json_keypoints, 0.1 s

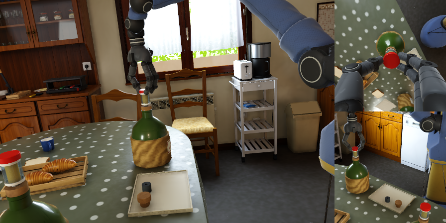R 577 -676 323, -1 0 -100, -51 86 1, 33, tips 0 -27 175, 15 29 178, -15 27 177. Camera 873 446 518, -32 -91 -25, -93 35 -10
{"arm": {"points": [578.0, -676.0, 443.2, 590.4, -698.5, 323.1, 563.6, -653.2, 323.4], "thumb": [0.0, -27.2, 175.1], "index": [15.2, 28.7, 177.5], "middle": [-15.2, 27.2, 177.4]}}

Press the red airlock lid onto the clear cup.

{"arm": {"points": [577.0, -674.8, 442.4, 589.6, -697.6, 322.4, 562.9, -652.5, 322.5], "thumb": [0.0, -28.3, 175.1], "index": [15.2, 30.2, 177.5], "middle": [-15.2, 28.7, 177.4]}}
